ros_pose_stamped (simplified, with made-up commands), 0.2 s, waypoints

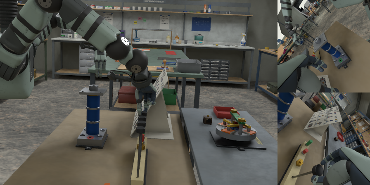R 509 -293 213, 0 1 -100, 61 79 1, 19, tips 13 18 104, 13 62 105, 5 37 62, -8 34 56. L 407 225 251, 0 0 -100, 0 100 0, 52, tips 12 -7 105, 20 -71 105, 5 -71 105, -9 -34 55. Base. Camera 264 -1320 502, 21 95 -21, 98 -21 4
right_pose: {position: {x: 0.5092, y: -0.2933, z: 0.2134}, orientation: {x: -0.321, y: -0.947, z: -0.004, w: 0.003}}
right_gripper: {position: 0.0188}
right_thumb: {thumb_x: 0.0131, thumb_y: 0.0178, thumb_z: 0.1044}
right_index: {index_x: 0.0130, index_y: 0.0617, index_z: 0.1051}
right_middle: {middle_x: 0.0050, middle_y: 0.0366, middle_z: 0.0624}
right_ring: {ring_x: -0.0085, ring_y: 0.0340, ring_z: 0.0556}
left_pose: {position: {x: 0.4068, y: 0.2246, z: 0.2513}, orientation: {x: 0.000, y: 1.000, z: 0.000, w: 0.000}}
left_gripper: {position: 0.0516}
left_thumb: {thumb_x: 0.0123, thumb_y: -0.0069, thumb_z: 0.1047}
left_index: {index_x: 0.0201, index_y: -0.0711, index_z: 0.1054}
left_middle: {middle_x: 0.0049, middle_y: -0.0713, middle_z: 0.1054}
left_ring: {ring_x: -0.0088, ring_y: -0.0336, ring_z: 0.0550}
base: {forward: 0.0000, left: 0.0000, turn_left: 0.000}

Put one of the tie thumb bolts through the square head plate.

right_pose: {position: {x: 0.5089, y: -0.2930, z: 0.2086}, orientation: {x: -0.321, y: -0.947, z: -0.002, w: 0.002}}
right_gripper: {position: 0.0141}
right_thumb: {thumb_x: 0.0131, thumb_y: 0.0214, thumb_z: 0.1044}
right_index: {index_x: 0.0130, index_y: 0.0577, index_z: 0.1051}
right_middle: {middle_x: 0.0058, middle_y: 0.0367, middle_z: 0.0627}
right_ring: {ring_x: -0.0085, ring_y: 0.0340, ring_z: 0.0547}
left_pose: {position: {x: 0.4065, y: 0.2249, z: 0.2514}, orientation: {x: 0.000, y: 1.000, z: 0.000, w: 0.000}}
left_gripper: {position: 0.0520}
left_thumb: {thumb_x: 0.0125, thumb_y: -0.0065, thumb_z: 0.1047}
left_index: {index_x: 0.0200, index_y: -0.0716, index_z: 0.1054}
left_middle: {middle_x: 0.0049, middle_y: -0.0721, middle_z: 0.1054}
